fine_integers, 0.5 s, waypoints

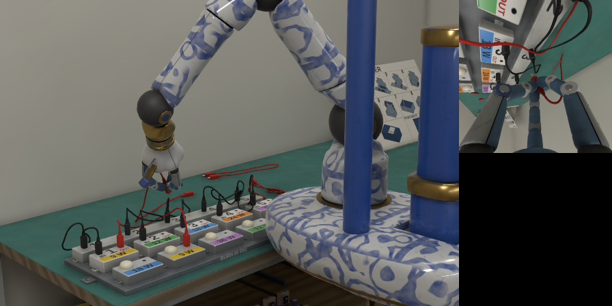R 408 232 133, 41 -42 -81, 89 2 45, 2, tips 0 -5 143, 12 3 145, -9 3 145. Base. Camera -845 1216 599, 71 -66 -24, -69 -73 -2
40837,23190,13294,18446,17057,282,222,0,-456,14288,1227,346,14533,-945,329,14482,0,0,0

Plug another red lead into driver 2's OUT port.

35737,28857,9494,21683,12699,4230,995,100,-12,14109,-1769,-457,12434,1843,-484,12482,4,0,0
